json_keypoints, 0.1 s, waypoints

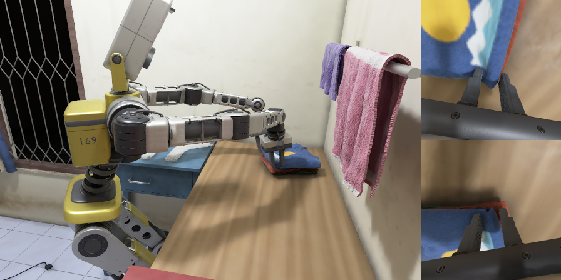R 615 -5 59, 17 5 -98, -98 15 -16, 27. L 635 145 60, 13 -20 -97, -98 15 -16, 27. Base. Camera 14 -921 563, 30 88 -36, 95 -32 1
{"right": {"points": [594.5, -10.5, 177.7, 637.5, -8.5, 63.2, 591.5, -1.6, 55.7]}, "left": {"points": [619.5, 168.2, 176.7, 612.3, 148.2, 56.3, 657.9, 141.1, 63.9]}, "base": [0.0, 0.0, 0.000]}

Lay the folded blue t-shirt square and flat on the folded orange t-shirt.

{"right": {"points": [586.9, -9.2, 177.4, 636.3, -7.8, 64.0, 577.7, 0.9, 54.5]}, "left": {"points": [611.6, 169.3, 176.9, 597.8, 150.4, 55.5, 656.0, 141.3, 64.9]}, "base": [-0.4, 0.0, -0.001]}
